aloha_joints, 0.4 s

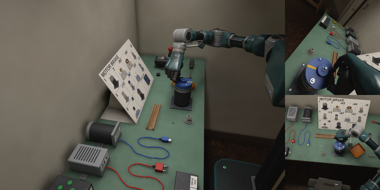R joints 76 44 -65 105 98 -73 -21, 500 -42 139, -1 -1 -100, 19 98 -1, 2, tips 18 34 106, 19 60 108, 7 43 72, -10 40 64, -22 39 58. Torso joints 615. Base. Camera 422 813 682, 23 -77 -59, -96 -26 -4
[1.335, 0.772, -1.136, 1.824, 1.702, -1.280, -0.372, 0.03, 0.018, 0.034, 0.106, 0.019, 0.060, 0.108, 0.007, 0.043, 0.072, -0.010, 0.040, 0.064, -0.022, 0.039, 0.058, 0.615, 0.000, 0.000, 0.000]

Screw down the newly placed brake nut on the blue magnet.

[1.365, 0.518, -1.119, 1.445, 1.978, -1.768, -1.293, 0.00, 0.018, 0.038, 0.106, 0.019, 0.055, 0.108, 0.007, 0.043, 0.074, -0.010, 0.040, 0.066, -0.021, 0.039, 0.060, 0.615, 0.000, 0.000, 0.000]
